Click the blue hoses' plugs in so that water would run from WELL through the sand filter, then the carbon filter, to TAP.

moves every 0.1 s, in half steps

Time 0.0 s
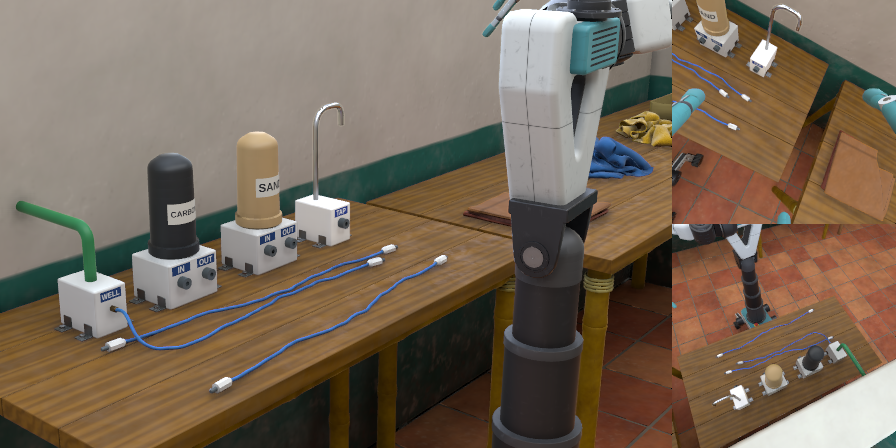C518 R589567773455583532565507575175t500404700i583548700m417548700e686534694

R496498497
R483506492501504497500t500506500i495497500m505497500
R460520486503512496500t500512500i490494500m510494500
R431536475506522493500t500512500i490494500m510494500
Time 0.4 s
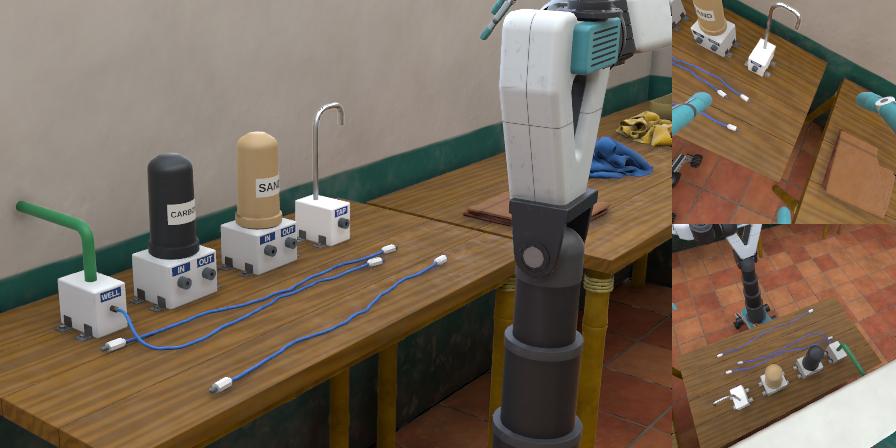C518 R587569772457584534568506573159t500414700i575543700m425543700e686533695

R405550467506532490500t500511500i491495500m509495500
R389558462507540486500t500511500i490495500m510495500
R384562460508544485500t500511500i491495500m509495500e413474616
R390558464508544485500t500511500i491494500m509495500
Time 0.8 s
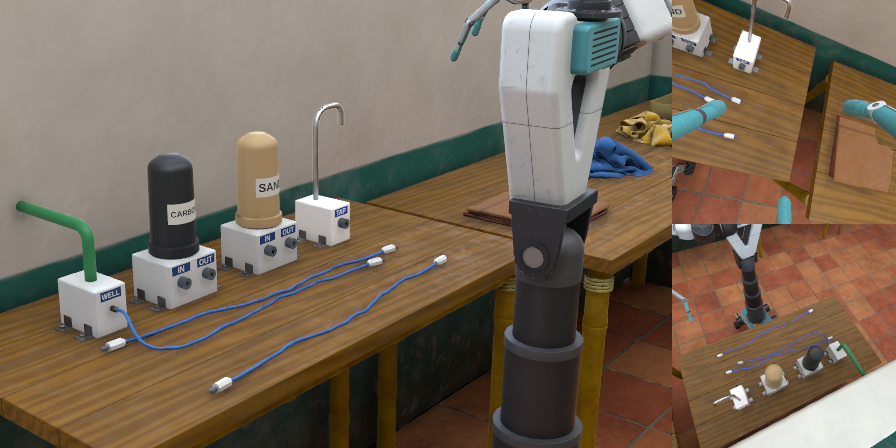C518 R573577767470585543580498559134t500427700i564537700m436537700e677526706

R399552468509542487500t500511500i491494500m509494500
R412544473508540489500t500511500i490494500m509494500e367588649
R432534477507532492500t500511500i490495500m510494500
R450524484505526496500t500511500i490495500m510495500
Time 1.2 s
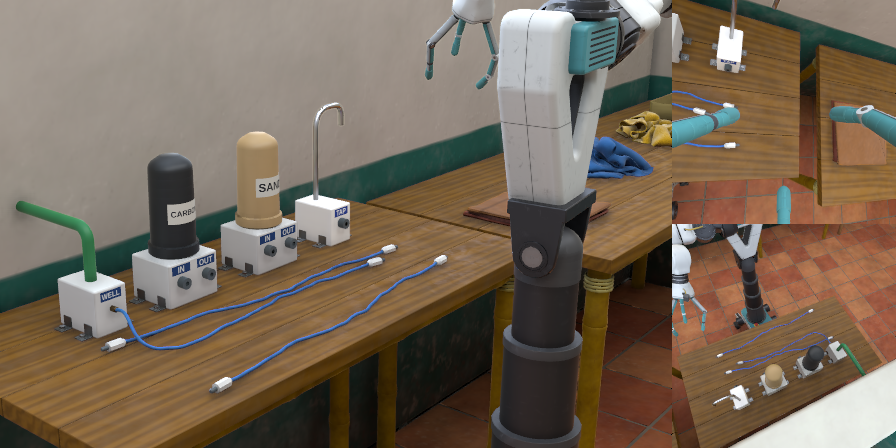C518 R559586764487585551591490541106t500442700i552530700m448530700e656538731

R467518487505520496500t500511500i490494500m510495500
R471514485505518496500t500512500i490494500m510494500e413608550
R470514483503516496500t500512500i490494500m510494500e423568534
R465512483504516494500t500512500i490494500m510494500e434524529
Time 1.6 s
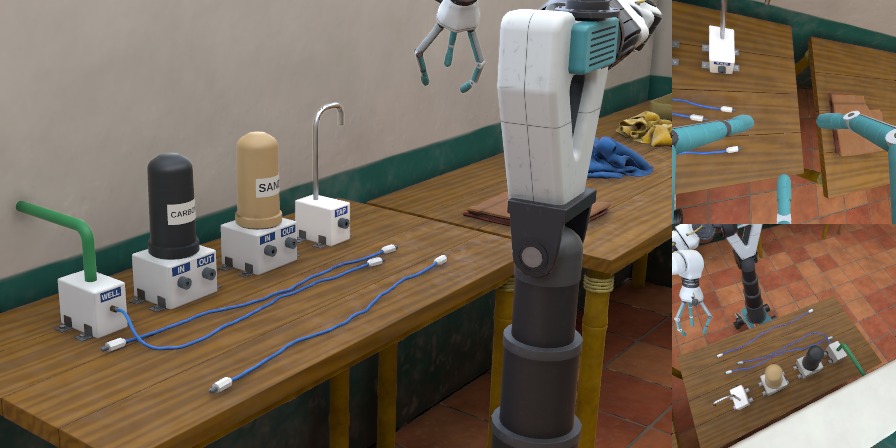C518 R554589762494584554595487530071t500460700i537521700m462522700e640558741

R465512483504514494500t500512500i489494500m511494500e451488523
R468512484504514494500t500513500i489494500m511494500
R471512485502514495500t500513500i489494500m511494500
R472512487502514495500t500506500i490494500m510494500
